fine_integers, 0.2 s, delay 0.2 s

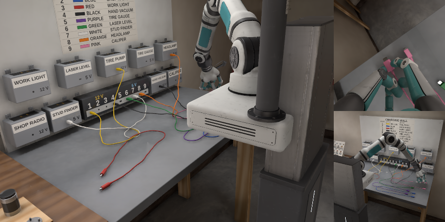R 503 -533 57, 0 -54 -84, 0 84 -54, 39, tips 0 28 99, 14 -2 146, 16 22 109, -16 22 108, -15 -2 147. Base. Camera -287 829 526, 60 -71 -36, -77 -63 -5
50292,-53310,5663,-50,30128,-8894,3883,0,2826,9948,1438,-183,14641,1598,2169,10861,-1613,2170,10828,-1470,-225,14655,0,0,0

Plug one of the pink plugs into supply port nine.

50674,-51989,7870,-1539,29533,-9306,3888,0,2824,10023,167,-53,13972,1597,2176,10867,-1614,2179,10832,-190,-82,13981,0,-15,0
